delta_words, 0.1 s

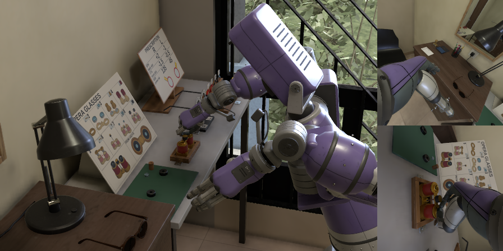R -33 1106 1984, -24 85 47, -89 0 -45, 4, tips 18 33 107, 18 58 109, 6 44 64, -10 42 58. L 32 786 1180, -39 67 63, 72 -20 66, 96, tips 15 12 123, 21 -106 124, 4 -106 125, -13 -107 122. Base. Camera 1169, -1 48 88, 100 2 0

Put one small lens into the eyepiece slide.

R right 0 cw 1 close 2t500501499i500499499m500500500r500500500 B500500500
